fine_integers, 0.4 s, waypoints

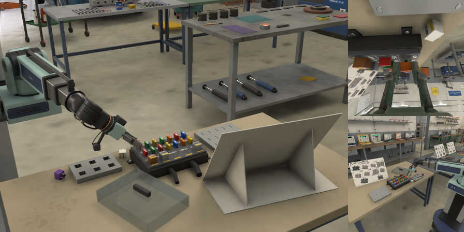R 307 -571 85, 71 -1 -71, 2 100 0, 28. Base. Camera -210 -1816 812, 44 79 -42, 87 -49 -2
30656,-57146,8541,204,23567,-59,2768,0,0,0

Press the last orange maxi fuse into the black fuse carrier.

30642,-57150,6299,183,23560,-101,0,9,-1,4
